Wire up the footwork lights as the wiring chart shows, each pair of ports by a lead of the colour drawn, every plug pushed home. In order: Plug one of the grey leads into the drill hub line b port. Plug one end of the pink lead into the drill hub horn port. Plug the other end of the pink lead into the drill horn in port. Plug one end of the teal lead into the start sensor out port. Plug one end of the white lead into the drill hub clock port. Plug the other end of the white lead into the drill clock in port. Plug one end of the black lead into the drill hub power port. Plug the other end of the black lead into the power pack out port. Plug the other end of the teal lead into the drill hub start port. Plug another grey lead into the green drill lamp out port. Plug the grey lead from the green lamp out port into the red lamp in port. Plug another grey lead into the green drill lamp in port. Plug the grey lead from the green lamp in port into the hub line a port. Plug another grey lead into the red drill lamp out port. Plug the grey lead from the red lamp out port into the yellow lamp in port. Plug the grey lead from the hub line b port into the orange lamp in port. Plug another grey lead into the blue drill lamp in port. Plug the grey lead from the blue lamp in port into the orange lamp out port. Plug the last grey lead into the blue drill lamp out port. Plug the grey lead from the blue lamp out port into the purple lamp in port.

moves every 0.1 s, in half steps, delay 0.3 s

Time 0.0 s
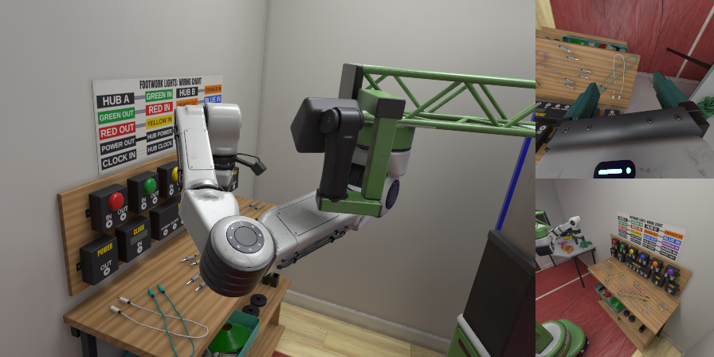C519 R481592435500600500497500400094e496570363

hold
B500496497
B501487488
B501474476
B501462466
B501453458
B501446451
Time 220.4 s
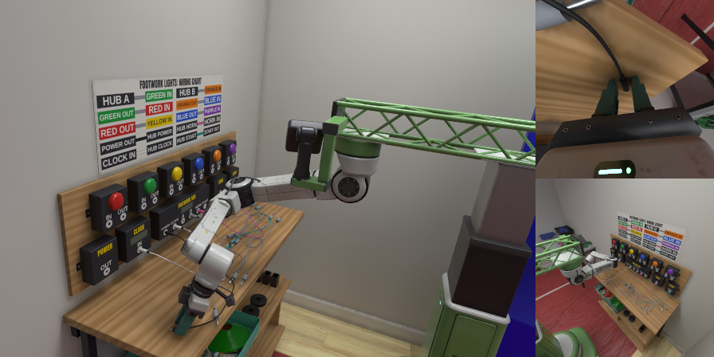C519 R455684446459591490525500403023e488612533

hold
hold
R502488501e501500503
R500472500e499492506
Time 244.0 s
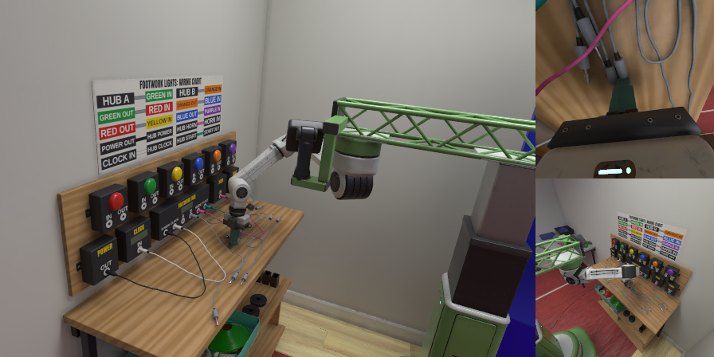C519 R482683566496600493591501458000e543574598

R520512490
R526512488
R523512489
R516512494
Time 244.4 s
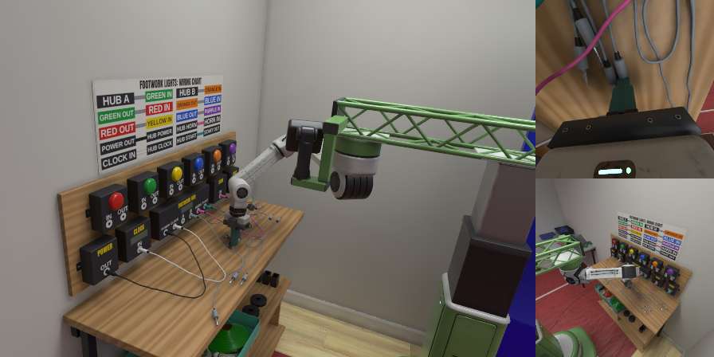C519 R483683565496600493591501458000e543574599

hold
hold
R506512501498500499532
hold
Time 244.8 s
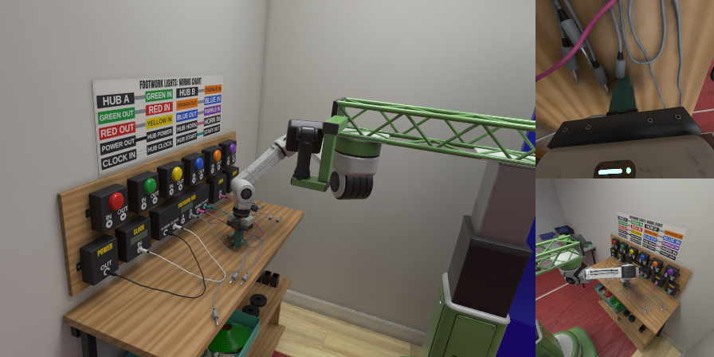C519 R486683563496600493591501458000e544572599

hold
hold
hold
hold
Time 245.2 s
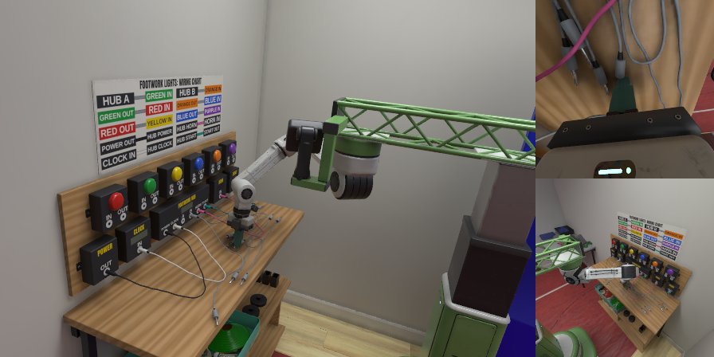C519 R486683563495600493591501458000e545572599

hold
hold
R502508501
R504492502494500499500
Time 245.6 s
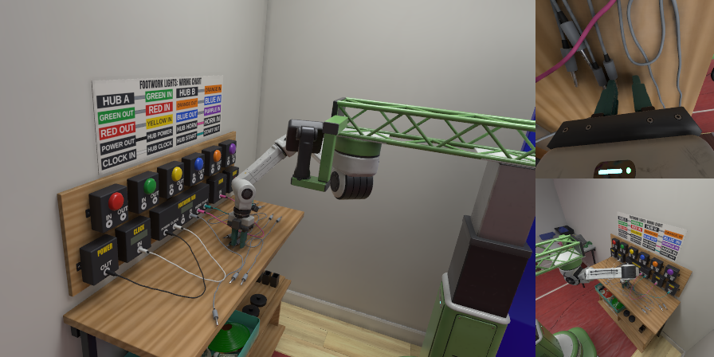C519 R487683564495600493591501458032e545572599

R507472508488500501500
R509444522473500509500
R512430535460500518500
R513438537459500520500
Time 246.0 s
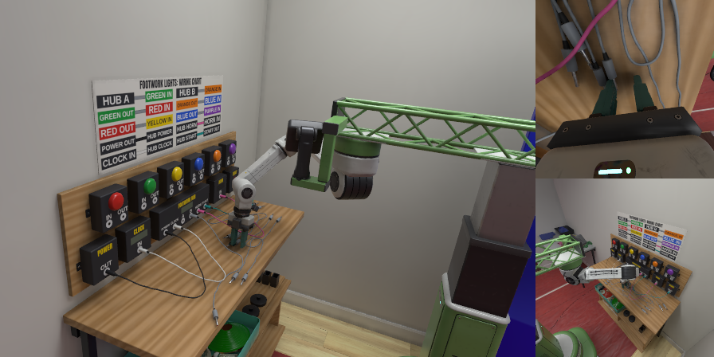C519 R487682564495599491591500458032e546572599

R510452529465500517500
R504474515480500510500
R502490505
hold
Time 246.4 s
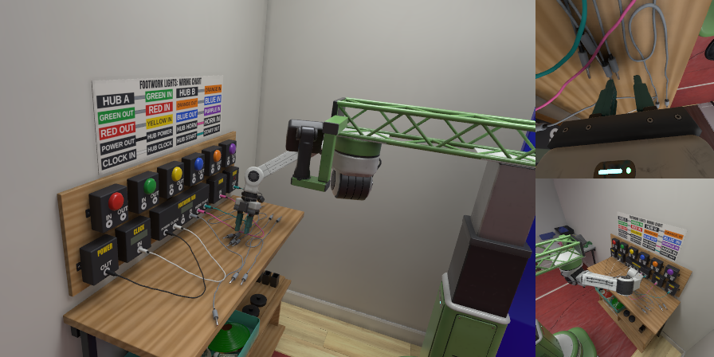C519 R489671570486594470591500458032e568577605

hold
R494510490506500496488
R484522477517498493500
R472534457528498487500
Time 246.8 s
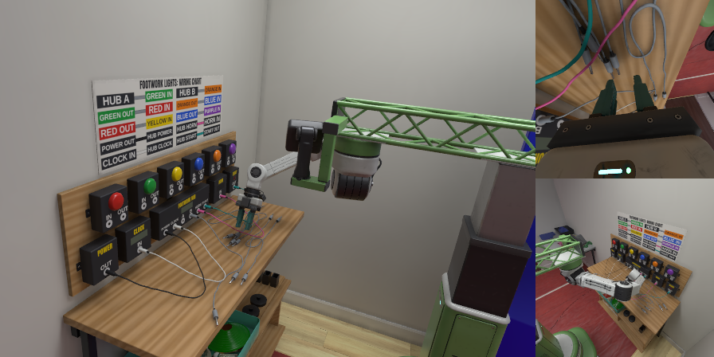C519 R490668572482591462591500458032e575581605

R467542449535498483500
R467546449534498485500e362466464
R474544458528498487500e380482460
R484540474520498492500e417498469
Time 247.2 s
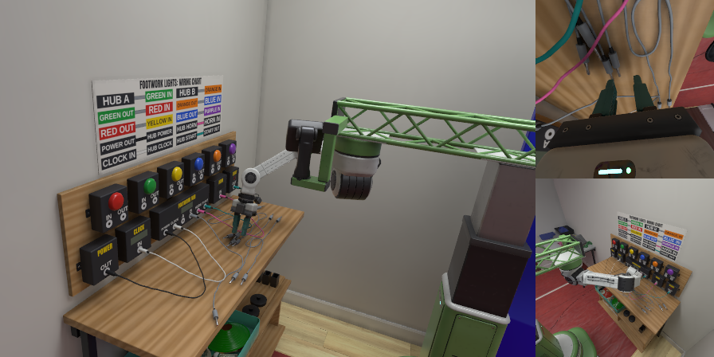C519 R486673566489596475591500459027e564576604

R493536492
R504526506
R506514512
R506506514
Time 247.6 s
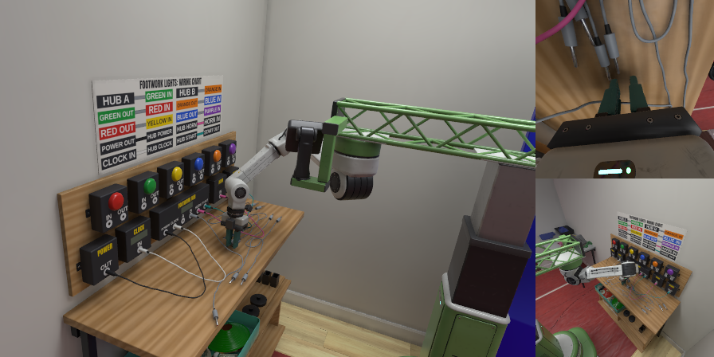C519 R481682558497600492592500461020e539572597

R507502517
R506500514
R505500509500500500480
R503500504
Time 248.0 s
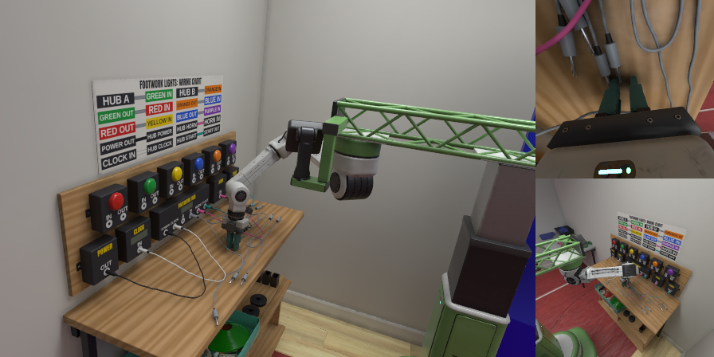C519 R482685560497600492592500461020e539574597

hold
hold
R500498500
hold
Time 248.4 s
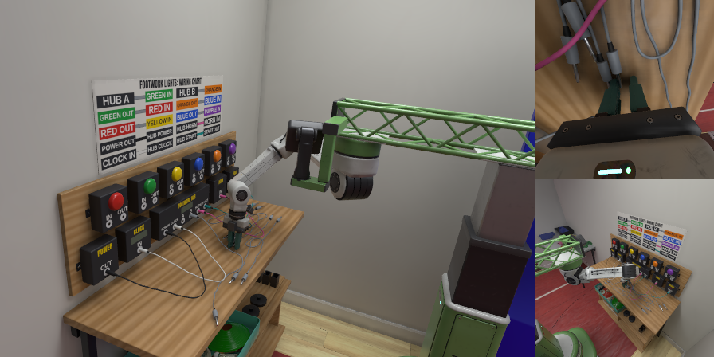C519 R483685562497600492592500461020e541574598

hold
hold
R501500494
R501500485e501510503
R501498474e499518502
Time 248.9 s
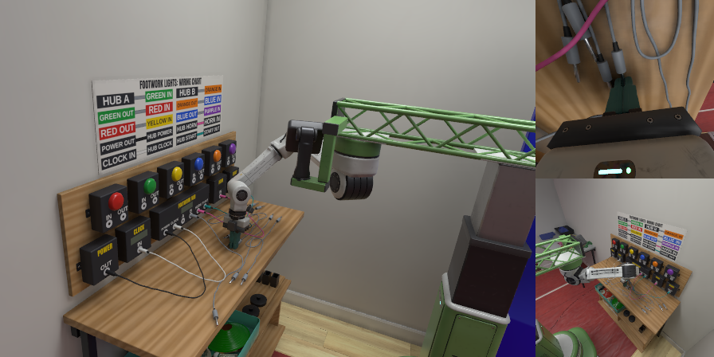C519 R483685563497600492592500461005e541574598

R501498470e494512499
R501498471e490506497
R500498478e487500494
hold
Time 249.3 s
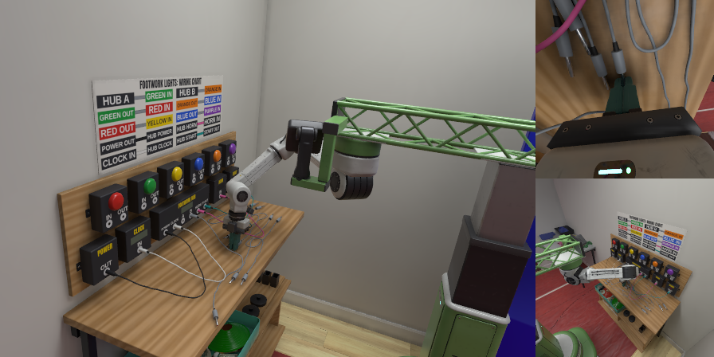C519 R483685560496600492592500461005e541576598

hold
hold
R501500498
hold
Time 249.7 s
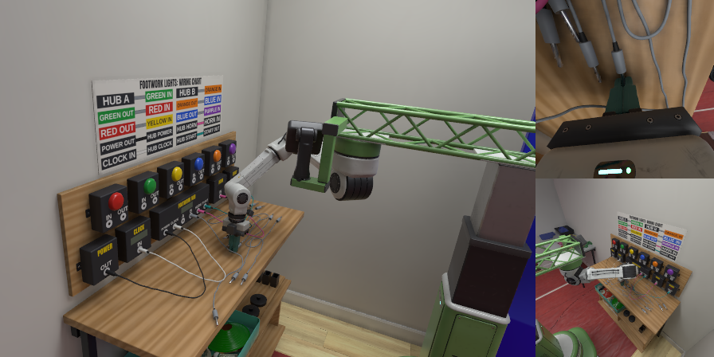C519 R483685555497600492592500461005e539576597

R500500500500500500527
hold
hold
hold
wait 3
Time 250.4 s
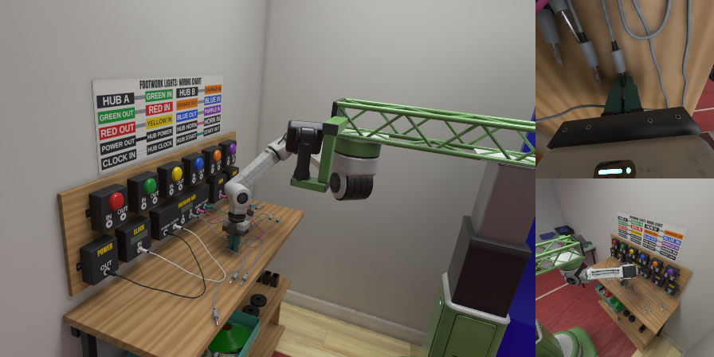C519 R483685555497600492592500461013e539576597

hold
R500492500
R502480501
R505464509492500503500
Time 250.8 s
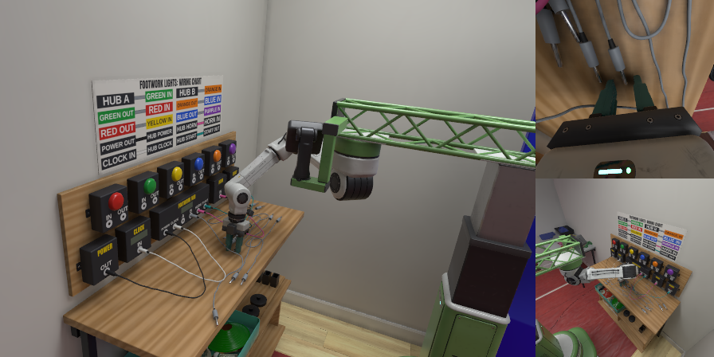C519 R483685555497600492592500461032e539576597

R508452520480500508500
R516446532472502513500
R519448538464500516500
R517454539466500515500
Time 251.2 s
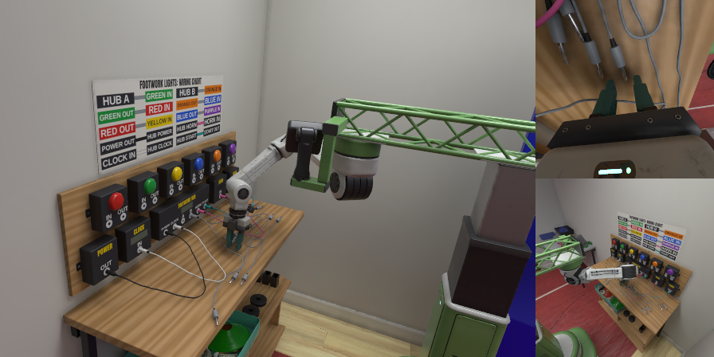C519 R484680556495599488592500461032e542574598

R512466530474500512500
R507478517483500507500
R503492508491500505500
hold
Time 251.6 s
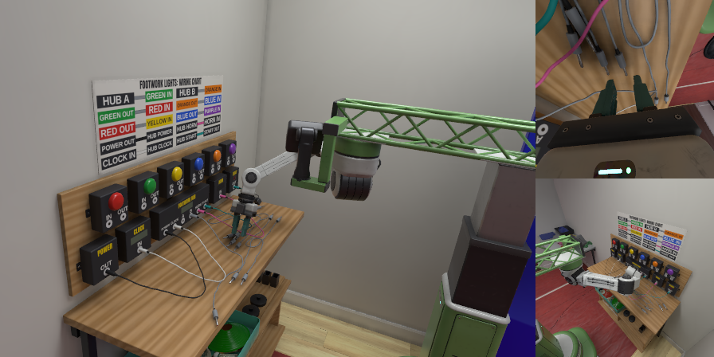C519 R487670564485593466592500460032e565579605

hold
hold
R502512501500496500497
R501528503500492500500
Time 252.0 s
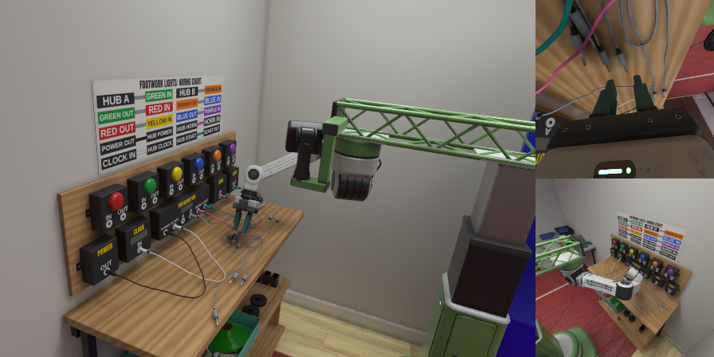C519 R487668566483591461592500460032e572583605

R500548504501486498500
R500560504501484498500
R499558502500488500500
R501546503500494500471
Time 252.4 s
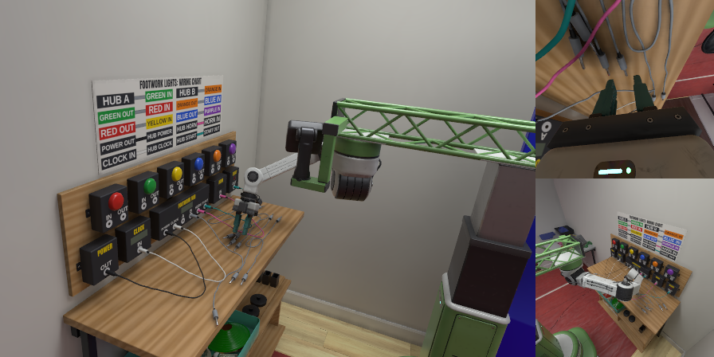C519 R488672566484591460593500464032e572585605

R499528502
R500516500
hold
R500506500
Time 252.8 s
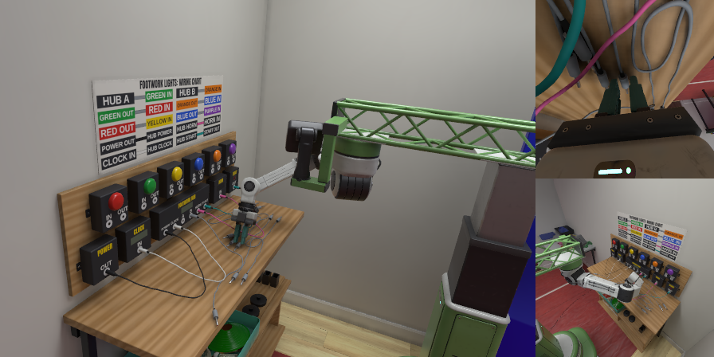C519 R488683567488591459596500471016e568594605

hold
hold
R500492500
R501472498
R500444491500498500500
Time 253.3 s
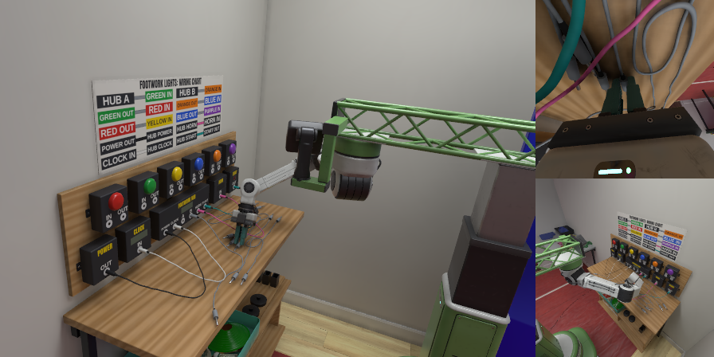C519 R487683567488591459596500471014e568595605

R501424480
R502424450497494501500
R501434420497490501500
R493450395496486500500e461476494
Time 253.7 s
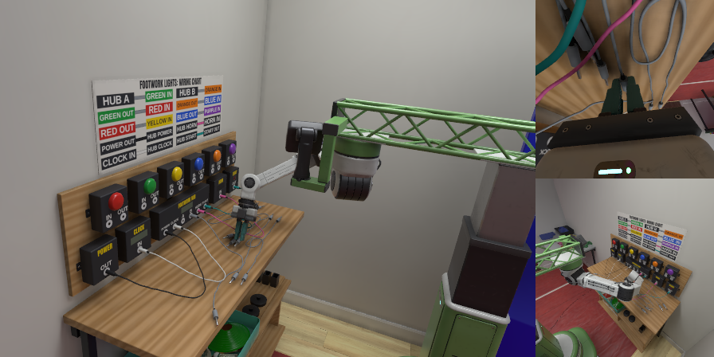C519 R487676565488591460596500472014e568591605

R490460382496480500500e442486492
R490462391496464500500
R492458412496446500500
R498456439496424500500
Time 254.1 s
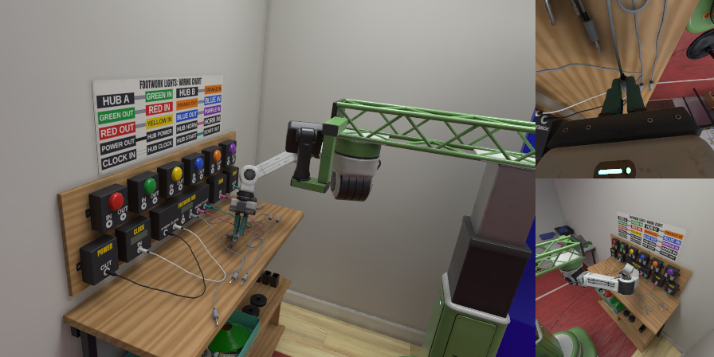C519 R487663548491590457598500479014e564581605

R504450460496406500500
R504448473496396498500
R504448478497392496500
R504446482497392496500
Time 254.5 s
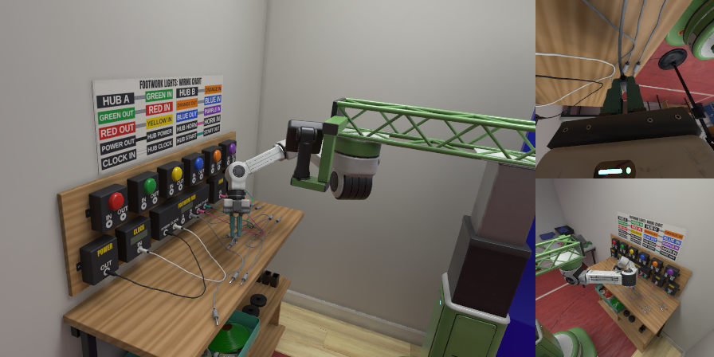C519 R486654532511589455597500524014e549580601

R503446484499392497500
R500448487499392497500
R495448487499392497500
R494446488502392496500e430446428
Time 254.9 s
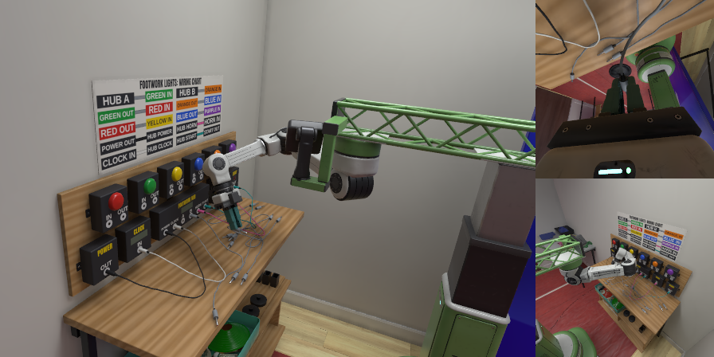C519 R487645528538587470561500579014e530577593

R493446488502392496500e444432428
R491446487502392496500e455436432
R487448485502392496500e468448442
R484446483501392498500
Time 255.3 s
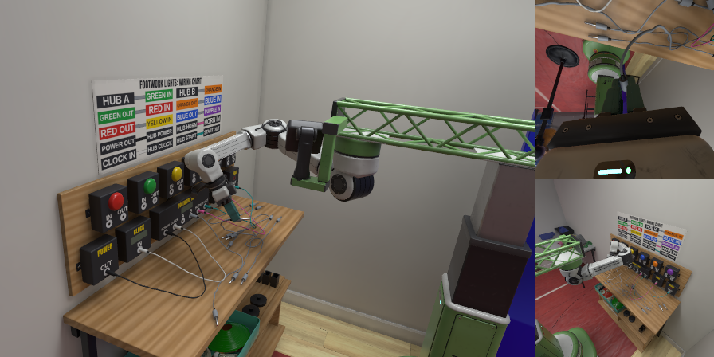C519 R486634525550587506487500599014e514569580

R482446482503392499500
R481446480503392499500
R480446477503392499500
R479446474504392500500
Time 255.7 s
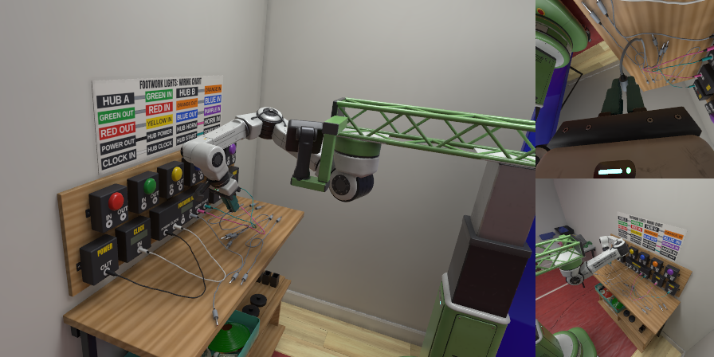C519 R483623522532585541421500561014e507557567

R480448473504394500500e524472510
R480448468504394502500e531486528
R480448468502392501500
R482446464502392501500
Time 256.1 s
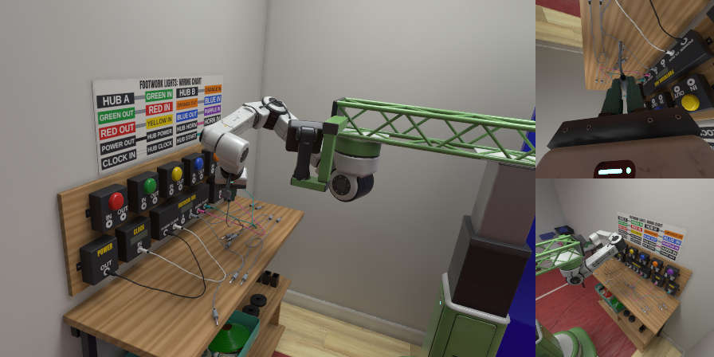C519 R479610516488584553403500478014e508547563

R483446461501392503500
R487448458501392503500
R489446459502394505500
R491434463499402511500e533572560
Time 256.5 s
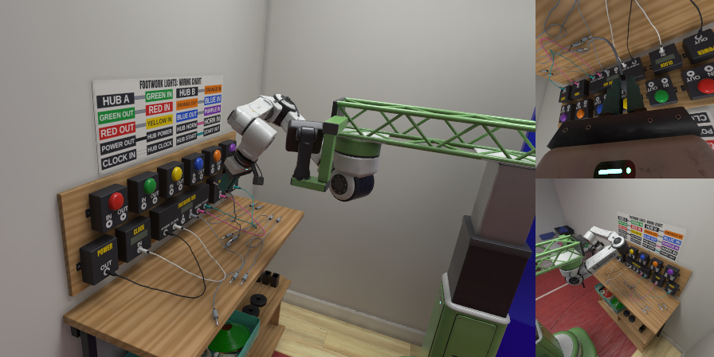C519 R475599509453583530446500416014e516545571

R493416468498416519500e525572550
R493392477492436530500
R494374484489454537500
R495372491484468539500
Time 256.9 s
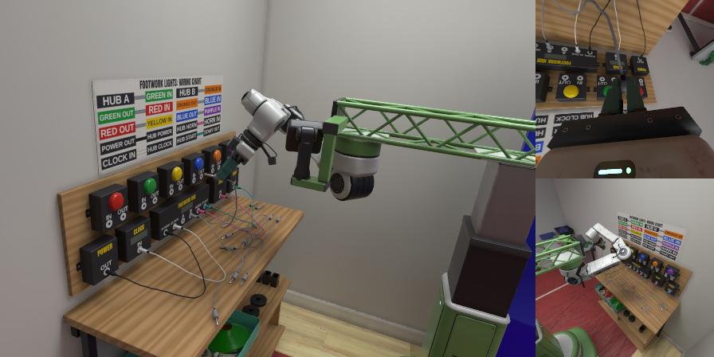C519 R473589502441580495509500400014e525555584

R497382492483476536500
R496398494483480530500
R496412494485484526500
R498420495484486523500
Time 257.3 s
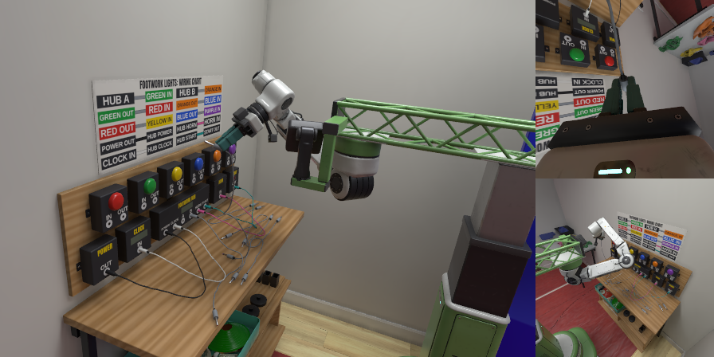C519 R472564498431563466544500410014e530564590

R500422496485486522500
R500422496486486520500
R499420493485486522500
R501416494482484523500
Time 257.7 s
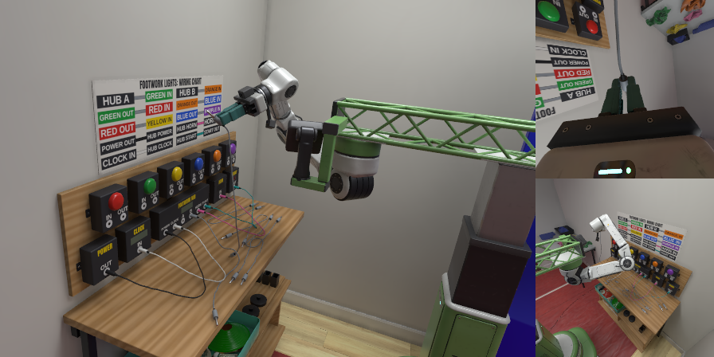C519 R471543497425542449556500417014e530567591

R502410496480484524500e468522484
R502400496477482524500e465518481
R503398495477482524500e462514477
R502416496481486520500e468506478
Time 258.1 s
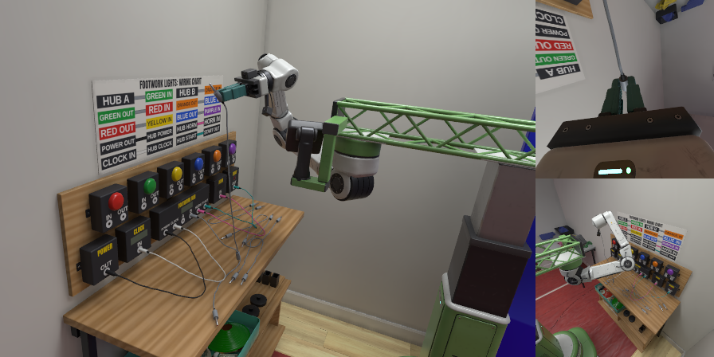C519 R471526496426524437565500424014e527570590

R502442496485490513500e477506484
R501470498492494507500e488504492
Re496504498
hold
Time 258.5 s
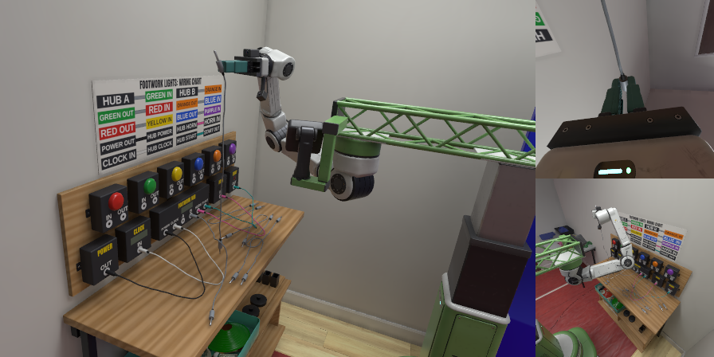C519 R472507495432503427573500432014e520572585

hold
hold
hold
hold
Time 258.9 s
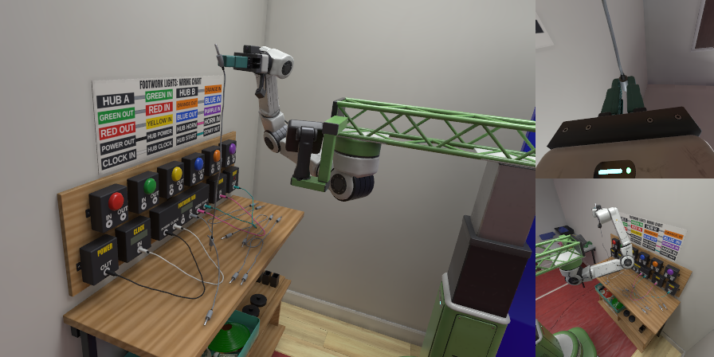C519 R472505495433500426574500433014e518573584

hold
hold
hold
hold
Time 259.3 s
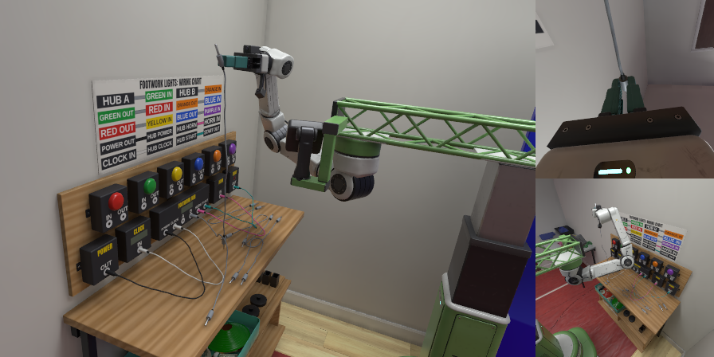C519 R472505495433500426574500433014e518573584

hold
hold
hold
hold
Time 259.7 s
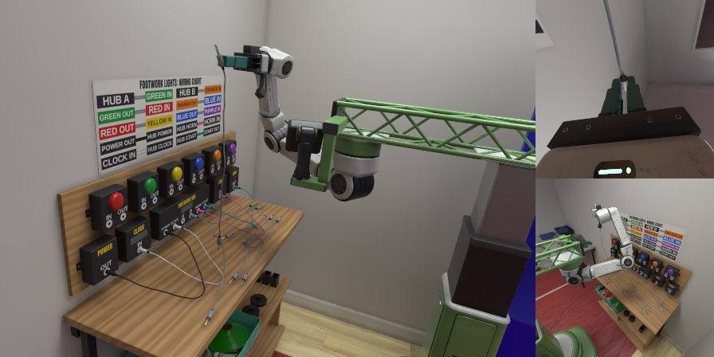C519 R472505495433500426574500433014e518573584

hold
hold
hold
hold
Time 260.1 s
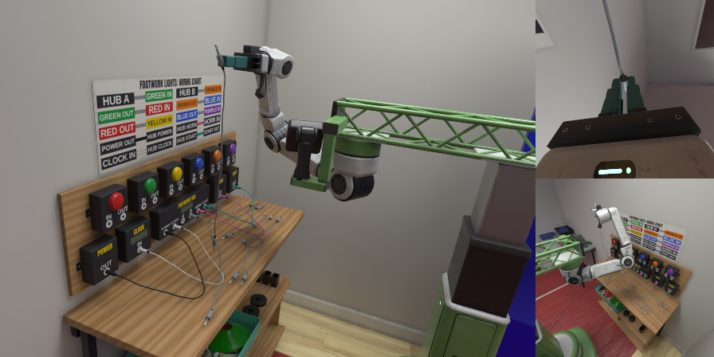C519 R472505495433500426574500433014e518573584

hold
hold
hold
hold
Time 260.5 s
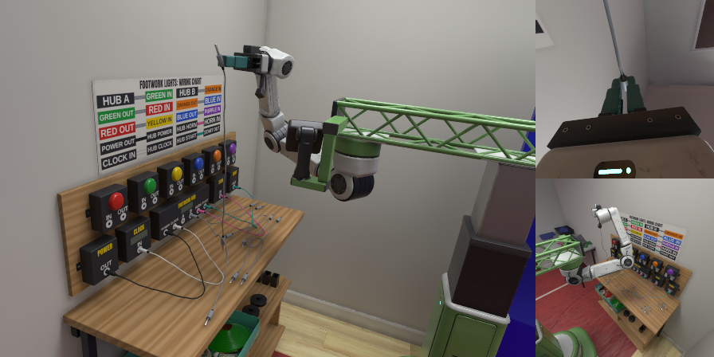C519 R472505495433500426574500433014e518573584

hold
hold
hold
hold
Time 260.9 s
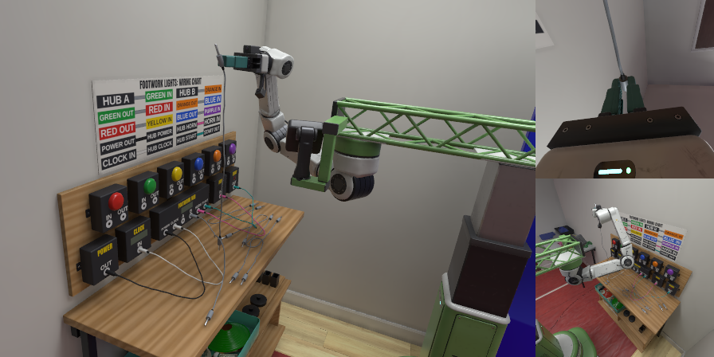C519 R472505495433500426574500433014e518573584

hold
hold
hold
hold
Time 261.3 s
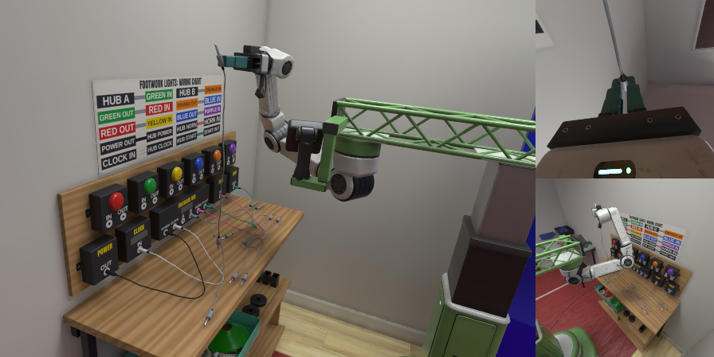C519 R472505495433500426574500433014e518573584

R505498507
R513498515
R523498527
R529500536
R536500544
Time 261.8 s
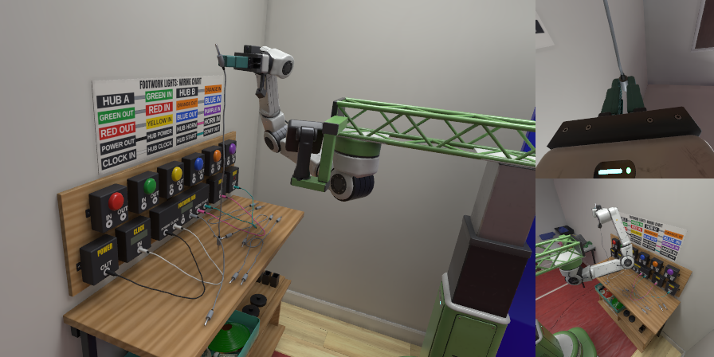C519 R472505496433500426574500433014e519573585

R538500545
R538498545
R537498547
R537498547
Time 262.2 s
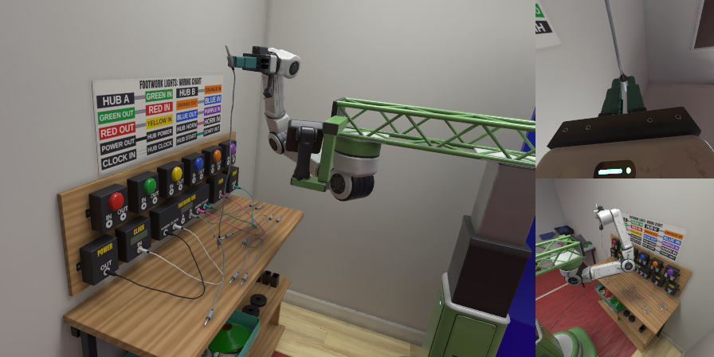C519 R478505503433500426574500433014e523575588

R537500547
R537500547
R537500547
R536498544
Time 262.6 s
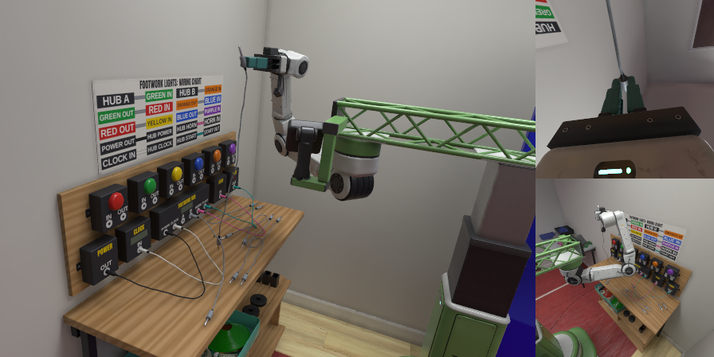C519 R485505513433500426574500433014e529578592

R536498544e514516509
R536500544e496520500
R533500542e491514496
R525500532e489508495
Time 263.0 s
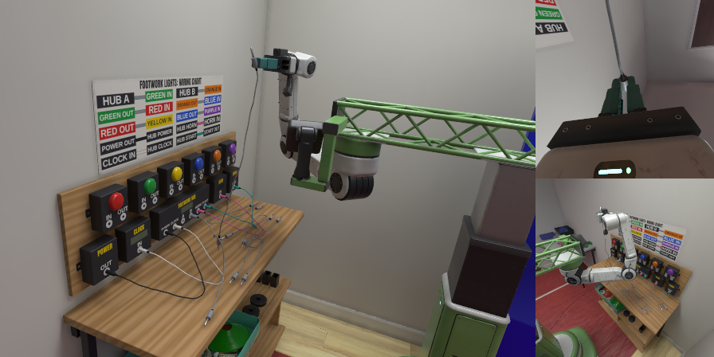C519 R493505522433500426574500433014e535581596

R515498520e493502497
R507498508
hold
hold
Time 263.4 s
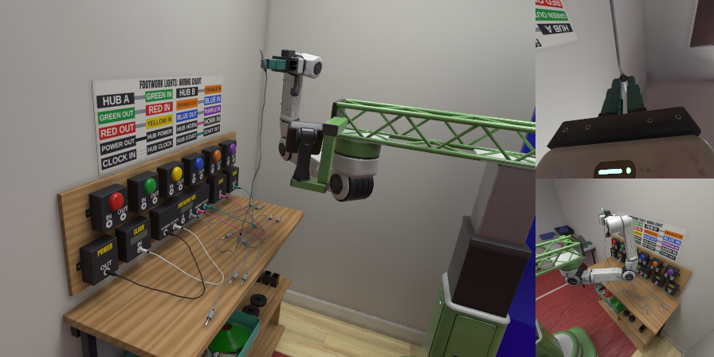C519 R500505531433500426574500433014e534584595

hold
hold
hold
hold
